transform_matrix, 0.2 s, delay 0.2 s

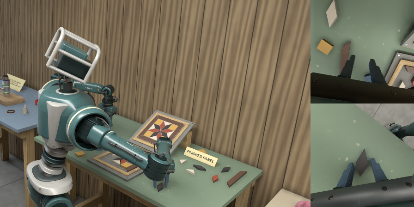R 392 -254 20, 0 -1 -100, -92 40 0, 42. L 378 340 97, 0 0 -100, 35 -94 0, 36. Base. Camera -456 -1486 923, 51 80 -32, 86 -51 8
right matrix: -0.398 -0.917 -0.003 0.392 -0.917 0.398 -0.005 -0.254 0.006 0.001 -1.000 0.020; gripper: 0.042
left matrix: 0.938 0.347 0.000 0.378 0.347 -0.938 -0.002 0.340 0.000 0.001 -1.000 0.097; gripper: 0.036
base: 0.000 0.000 0.000

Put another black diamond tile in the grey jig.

right matrix: -0.398 -0.917 0.001 0.392 -0.917 0.398 0.001 -0.254 -0.001 -0.001 -1.000 0.020; gripper: 0.027
left matrix: 0.938 0.347 0.000 0.378 0.347 -0.938 -0.001 0.340 0.000 0.001 -1.000 0.097
